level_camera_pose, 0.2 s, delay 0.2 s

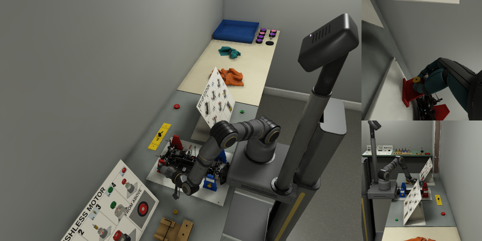R -157 1017 722, -31 69 65, -73 -62 30, 7, tips 13 25 104, 15 54 105, 5 37 55. Base. Camera 1066, -4 68 73, 100 6 0
R461754430469569565427438530007t500500500i500500500m500500500 B500500500

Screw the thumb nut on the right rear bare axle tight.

R460754430519588544408501539013t500496499i501503500
